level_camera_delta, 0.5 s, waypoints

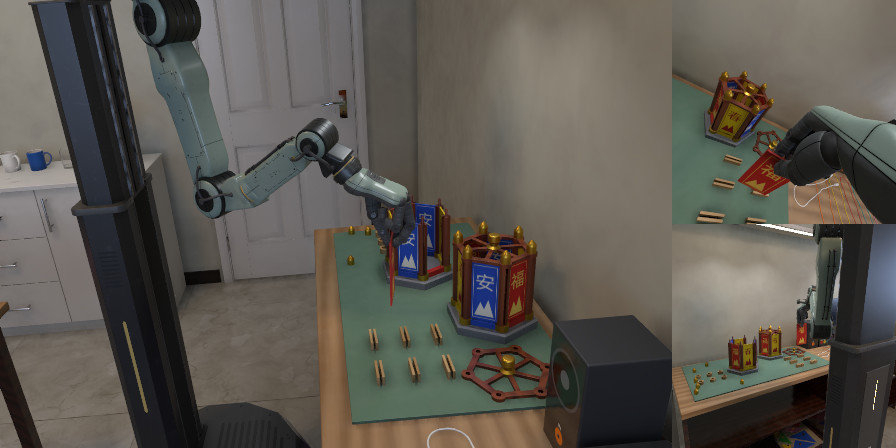R 86 479 1072, 8 100 -3, 97 -8 -22, 0, tips 19 48 149, 30 64 151, 8 66 149, -14 51 68. Base. Camera 774, -3 38 92, 100 7 0

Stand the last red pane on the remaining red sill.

R580439674501551499500t503526489i497486494m499489494r500500500 B500500500
